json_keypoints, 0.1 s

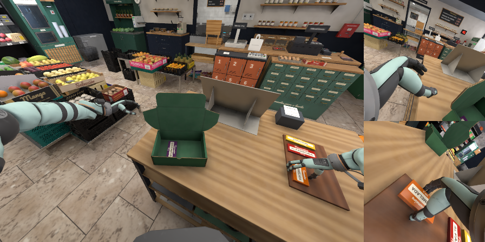R 337 -551 882, 0 0 -100, 52 85 0, 67, tips 13 -1 105, 18 79 106, 3 79 105. L 649 202 1035, -9 -90 -42, -99 10 0, 48, tips 13 -9 105, 18 -70 105, 4 -69 105. Base. Camera 124 -7 1418, 74 -5 -67, -6 -100 0
{"right": {"points": [337.2, -551.7, 1002.1, 314.4, -588.1, 881.9, 359.7, -514.1, 882.2], "thumb": [12.6, -0.6, 104.8], "index": [17.7, 78.7, 105.7], "middle": [3.5, 78.9, 105.1]}, "left": {"points": [659.6, 310.4, 1085.3, 614.8, 205.7, 1034.5, 682.3, 198.7, 1034.6], "thumb": [12.8, -8.9, 104.7], "index": [18.0, -69.5, 105.3], "middle": [3.8, -69.3, 105.3]}, "base": [0.0, 0.0, 0.000]}

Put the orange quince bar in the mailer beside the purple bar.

{"right": {"points": [337.2, -551.7, 1002.4, 314.8, -587.6, 882.3, 359.3, -515.1, 882.5], "thumb": [12.6, 0.4, 104.8], "index": [17.7, 77.7, 105.7], "middle": [3.5, 75.9, 105.1]}, "left": {"points": [659.6, 310.3, 1085.4, 614.7, 205.7, 1034.5, 682.5, 198.7, 1034.7], "thumb": [12.9, -9.3, 104.7], "index": [18.0, -69.7, 105.3], "middle": [3.8, -69.4, 105.4]}, "base": [0.0, -0.1, 0.000]}
